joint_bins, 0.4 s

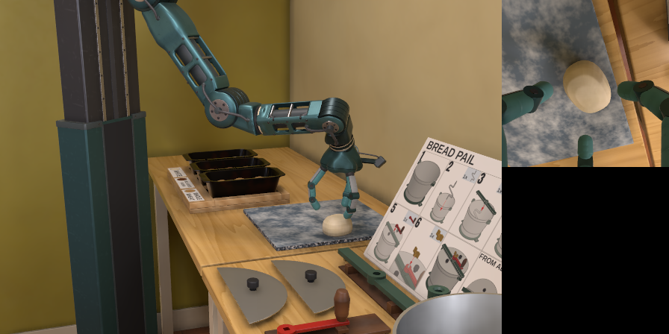R joints -7 29 67 38 -92 105, 523 118 81, -8 -3 -100, -6 -100 3, 77, tips 0 -47 152, 41 24 153, -40 23 152. Torso joints 745. Base. Camera 1064 -1164 529, -51 83 -24, 86 52 -1

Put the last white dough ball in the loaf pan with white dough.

128 132 98 128 146 109 122 128 130 128 125 127 128 130 127 128 128 128 128 128
